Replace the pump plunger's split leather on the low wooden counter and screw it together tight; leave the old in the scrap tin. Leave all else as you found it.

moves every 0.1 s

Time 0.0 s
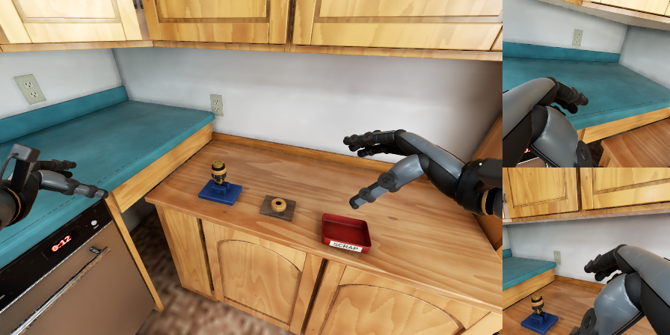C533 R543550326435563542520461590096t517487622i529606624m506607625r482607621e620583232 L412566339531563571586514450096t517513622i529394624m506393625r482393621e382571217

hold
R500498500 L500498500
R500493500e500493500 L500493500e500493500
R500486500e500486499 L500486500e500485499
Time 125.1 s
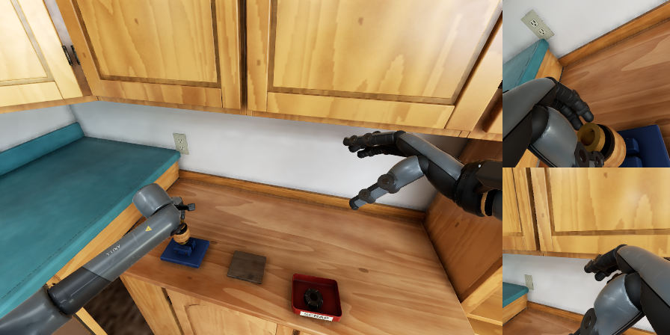C533 R543550326435563542520461590096t517487622i529606623m506607625r482607621e620583232 L437639378501600500529500404039t516482623i526426625m506426624r487460563e400605276

L500500501500444501500t501495501i500505500
L500500500500447501500t501499500i500505500m500504500
L500499500500457501500t501500500i500505500m500506500
L501499500500473501500i500505500
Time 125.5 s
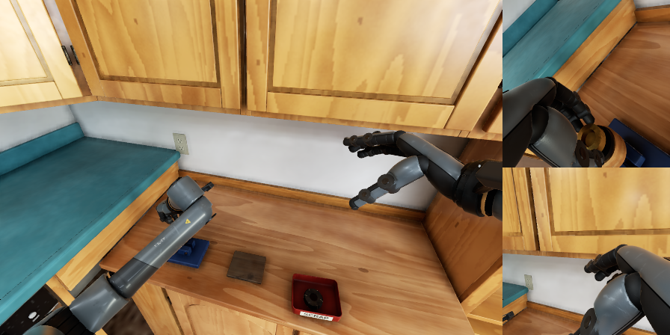C533 R543550326435563542520461590096t517487622i529606623m506607625r482607621e620583232 L436640378501600501587500450034t516481624i526431625m506431625r487460566e417613286

L501500500499499501500t500498500i500501500m500500499
L501500499499523501500t500493499i500502499m500502498r500500499e478494489
L501500498499542500500t501489498i500503499m500503498r500500497
L501500499500552500500t500488498i500504499m500505499
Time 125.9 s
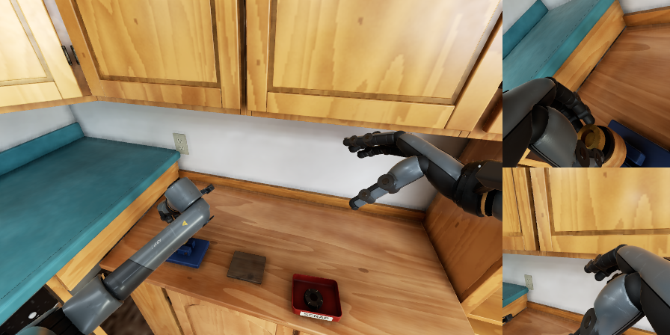C533 R543551326435563542520461590096t517487622i529606623m506607625r482607621e620583232 L437640378500600500571500430031t517479624i525432625m506431624r487460565e411611283

L501500499500555500500i500505499r500500497
L500501499500555500500i500506499m500506499r500500497e460474479
L500501500500555500500r500500497
L500501500500555499500m500506498r500500497
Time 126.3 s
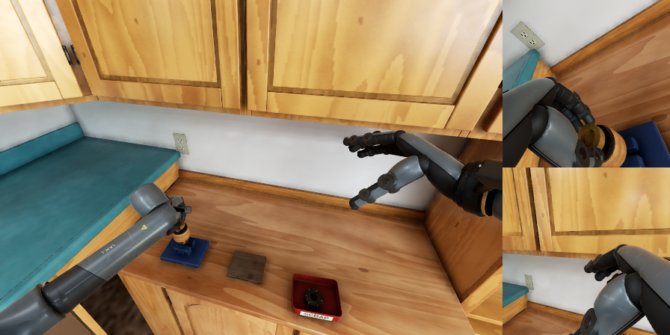C533 R543550326435563542520461590096t517487622i529606623m506607625r482607621e620583232 L437639378499600500497500400030t517478624i525432625m506431625r487460561e394600274

L500501499499553499500
L499502500499551500500r500499497e488471514
L499502500499550500500
L498501500500550499500
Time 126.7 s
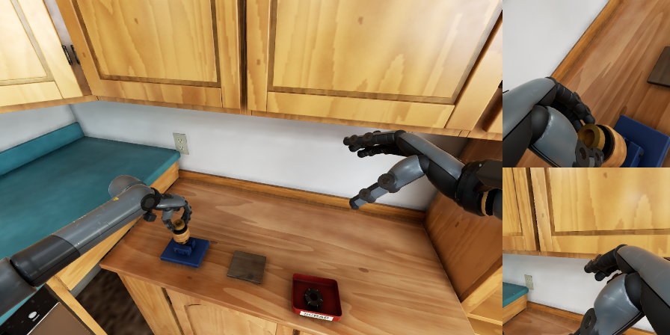C533 R543550326435563542520461590096t517487622i529606623m506607625r482607621e620583233 L437639378499600500428499431030t517479624i525432625m506431624r487459558e388588280

L498501501500552499500t500489498r500499499
L499501501499554499500t500491498i500504499m500504499r500499499
L499501501499548500500t500496500i500502500m500502500
L500500501500536500500t500501500i500499500m500499500r500501501
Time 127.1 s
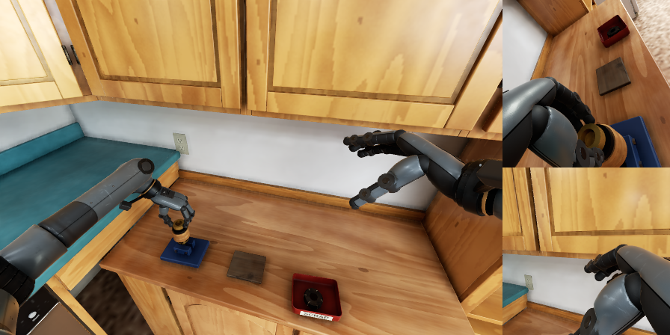C533 R543550326435563542520461590096t517487622i529606623m506607625r482607621e620583232 L437639377500600500400500499031t518479624i525432625m506431624r487458557e397586294

L500500501500512500500m500499500r500501501
L500501500499486500500t499502500i500499500m500498500
L500500500499465500500t499502500i500498500m500497500
L500500500500452500500t500503500i500497500m500496500
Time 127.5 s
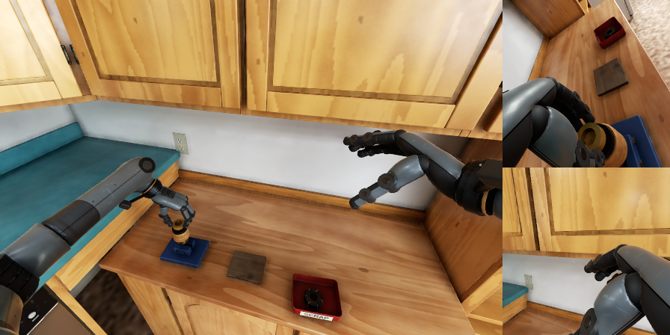C533 R543550326435563542520461590096t517487622i529606623m506607625r482607621e620583232 L437640377500600499401500486035t517481624i526430625m506429624r487459558e395587292

L500500500501448500500
L501500499501449500500t500501500i500497500r500500501e487511464
L502499500501449499500t500499500r500500503e497521470
L501499501501449499500r500501505
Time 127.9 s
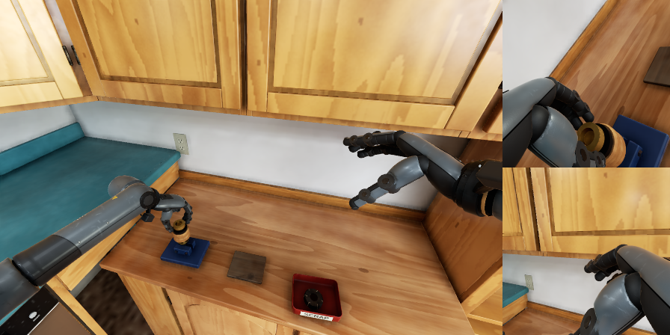C533 R543550326435563542520461590096t517487622i529606623m506607625r482607621e620583232 L437640378500600499439499421040t517483624i526426625m506426624r487459559e389591277

L500499501501449500500m500499500r500501506e512528486
L500499501501447500500t500499500r500500505
L500500501500445501500
L500499502500444501500r500500502
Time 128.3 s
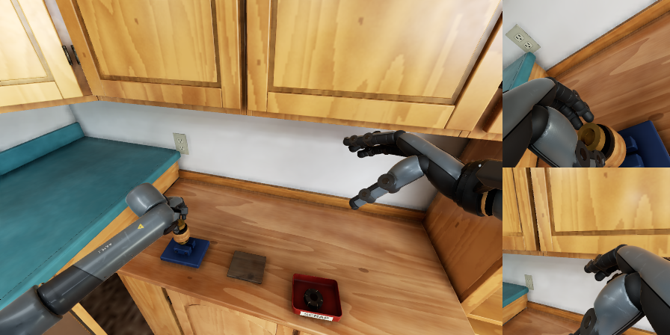C533 R543550326435563542520461590096t517487622i529606623m506607625r482607621e620583232 L437640378501600499513499401040t517482624i526426625m506425624r487460565e397603274

L500499501500444501500t500494500i499506500m500505500
L499500501500444501500
L499500500500449501500t500494500i499506500m500505500
L500499500500459501500t500499499i499507499m500505500e535506526
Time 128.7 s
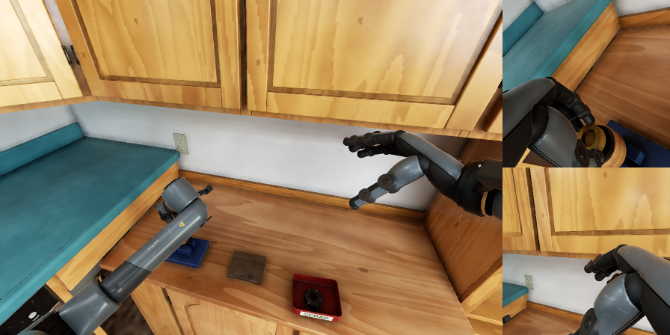C533 R543550326435563542520461590096t517487622i529606623m506607625r482607621e620583232 L437640378501600501580499441033t516479624i526431625m506430625r487460566e415613284

L500499500499472501500t501497499i500503499m500501500
L500500500499487501500t501492499i500504499m500502499r500500499
Lt502487498i500504499m500503498r500500497
Lt502487498i500505499m500504499
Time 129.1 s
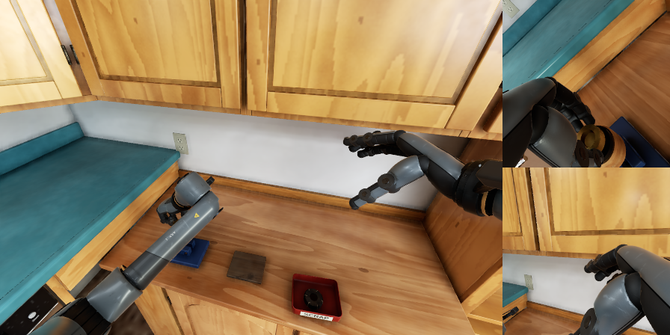C534 R543550326435564542520461590096t517487622i529606623m506607625r482607621e620583232 L437640378500600500593500463031t516479624i525432625m506431624r487460566e421613289

Lt502487498i500506499m500505499r500500497
L500500500500505500500t501488498r500500497
L500500499500517500500m500505498
L500501498500531500500r500500497
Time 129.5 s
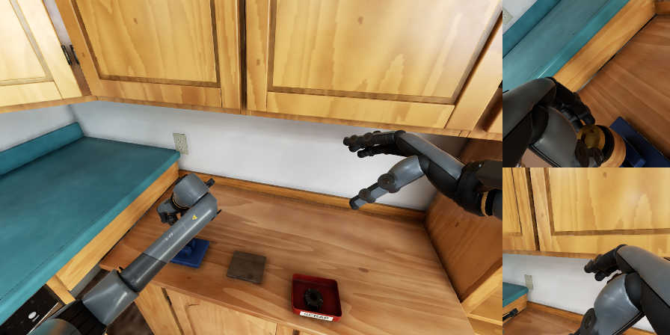C533 R543550326435563542520461590096t517487622i529606623m506607625r482607621e620583232 L437640378500600500588500452030t517478624i525432625m506431625r487460561e418613287

L500501498500545500500
L500502498500553500500i499507498r500499497e455483471
L500502498500555500500
L500502498499555500500
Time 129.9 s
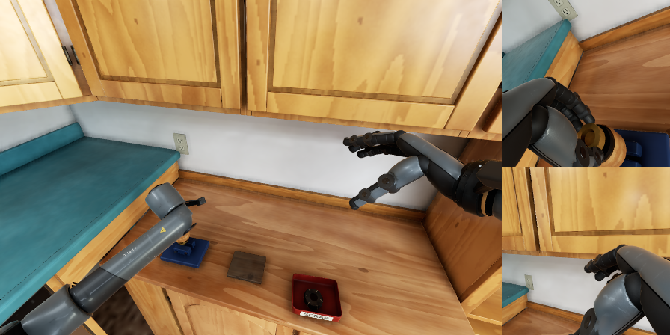C533 R543550326435563542520461590096t517487622i529606623m506607625r482607621e620583232 L437640378500600500533500406030t517477624i525431625m506430624r487459558e401606276

L500502499499556500500t500489498r500499499
L500502499500555499500
L500502499500552499500
L499503499500550499500r500499499
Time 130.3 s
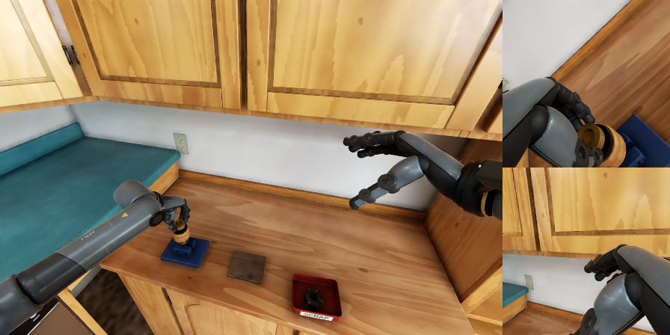C533 R543550326435563542520461590096t517487622i529606623m506607625r482607621e620583232 L437640378499600500454500411030t516477624i525432625m506430624r487458557e389592275

L499503500499550500500
L499502501499551500500e511493530
L499502501499553499500
L499501501499553499500t500492498i500505499m500504499
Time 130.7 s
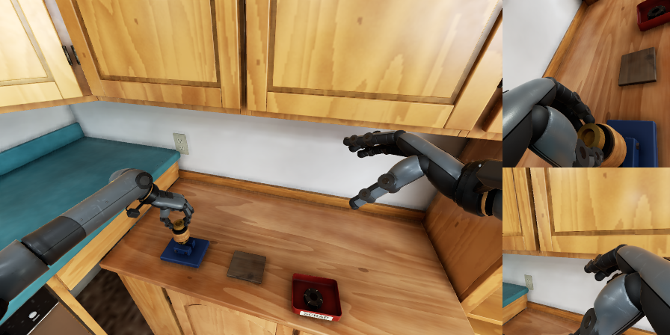C533 R543550326435563542520461590096t517487622i529606623m506607625r482607621e620583233 L437639378499600500406499467030t517478624i525432625m506431624r486457557e392587287

L500501501500545499500t500497500i500502500m500501500
L500501501500532500500t500501500i500499500m500499500
L500501501500507500500t499501500m500498500
L500501501499481500500t499501500i500498500m500497500
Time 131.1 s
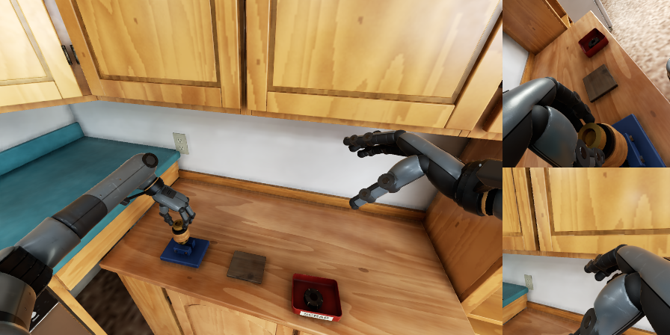C533 R543550326435563542520461590096t517487622i529606623m506607625r482607621e620583232 L437640377500600500400500510033t517480624i526430625m506430624r486457556e399587297

L500500499499462500500t499502500i500498500m500497500
L500500499500451500500t500503500i500497500m500497500
L500500499501447500500m500499500
L502500499501449500500t500501500i500497500r500501502e488511465
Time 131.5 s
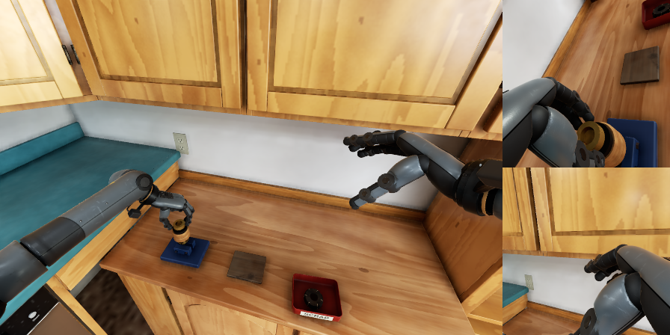C533 R543550326435563542520461590096t517487622i529606623m506607625r482607621e620583232 L437640378499600499411499454038t516482624i526427625m506426624r486457556e390587283

L502500499501450499500r500501503
L501499501501450499500t500499500m500499501r500501505e506526478
L501499501501449500500r500501505
L500499501501446501500m500499500r500501505
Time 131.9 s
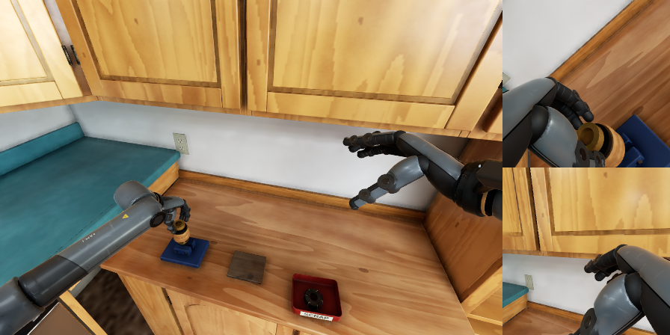C533 R543550326435563542520461590096t517487622i529606623m506607625r482607621e620583232 L437640377500600499476499403040t517482624i526425625m506426625r487459561e392597273

L500500500501444501500r500501505
L500500501501444500500t500498500i500502500m500501500
L499500501500444501500t500494500i499506500m500505500
L499499500500444501500r500500501e543518530
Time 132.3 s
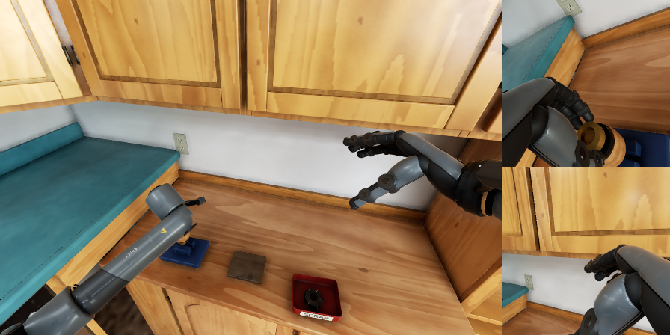C533 R543550326435563542520461590096t517487622i529606623m506607625r482607621e620583232 L437640377501600500546500411038t517481624i526426625m506426625r487460566e407610278

L500499500500451501500t500494500i499506500m500505500
L500500500499461501500t501499499i500501499m500505500
L500500499499483501500t501495499i500503499m500501500
L501500499500510501500t502491498i500505499m500502499r500500498
